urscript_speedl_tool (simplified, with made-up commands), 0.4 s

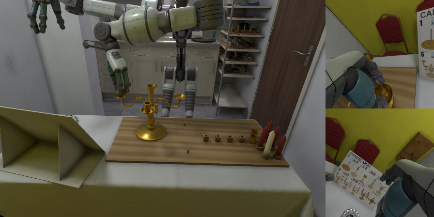R -469 80 899, 0 100 0, -16 0 -99, 119, tips 21 -14 152, 30 130 154, 6 130 155. L -189 326 819, 2 100 0, -61 2 79, 30, tips 21 -33 153, 34 -83 154, 9 -83 155. Base. Camera 565, 1 46 89, 100 -1 0

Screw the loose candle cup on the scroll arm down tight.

right: speedl(in_tool([0.000, 0.000, 0.000, 0.00, 0.00, 0.00]), a=5)
right: rq_move(0)
right: set_thumb([0.000, 0.000, 0.000])
right: set_index([0.000, 0.000, 0.000])
right: set_middle([0.000, 0.000, 0.000])
left: speedl(in_tool([0.000, -0.002, 0.000, 0.00, 0.01, -0.01]), a=5)
left: rq_move(191)
left: set_thumb([0.000, 0.000, 0.000])
left: set_index([0.000, 0.000, 0.000])
left: set_middle([0.000, 0.000, 0.000])
set_base([0.000, 0.000, 0.000])
